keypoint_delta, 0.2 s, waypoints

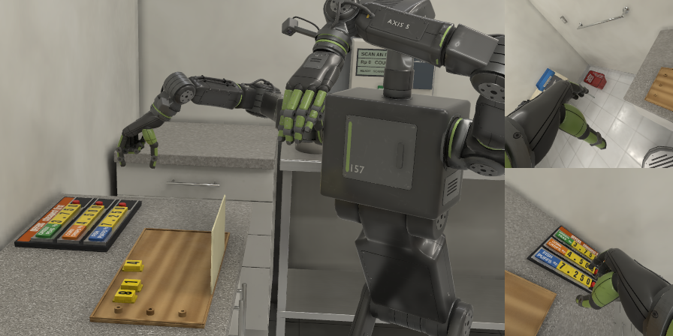R -281 485 1764, -1 100 -2, -100 0 10, 41, tips 15 8 125, 15 85 125, 6 44 74, -10 40 66, -21 39 59. L 96 268 1223, 0 100 0, 56 0 83, 96, tips 15 12 123, 21 -106 124, 4 -106 125, -13 -107 122, -28 -104 102. Base. Camera 671, 1 27 96, 100 -3 0

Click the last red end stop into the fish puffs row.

done
